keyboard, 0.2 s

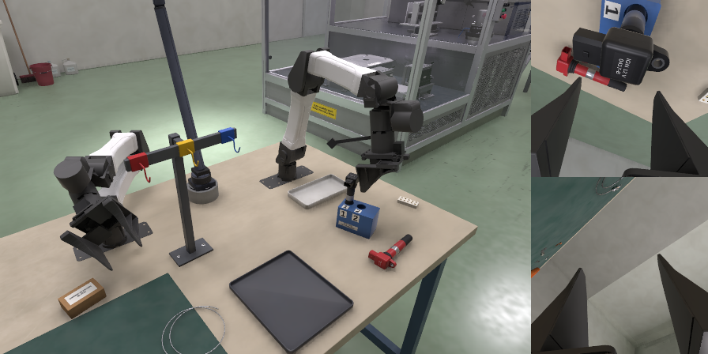R -310 530 576, 59 25 -77, 77 -47 44, 75. L 271 497 808, 13 96 -24, 56 12 82, 75. Camera 1493, 0 51 86, 100 1 0

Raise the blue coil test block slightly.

L> d6 f26 s13 i6 l1
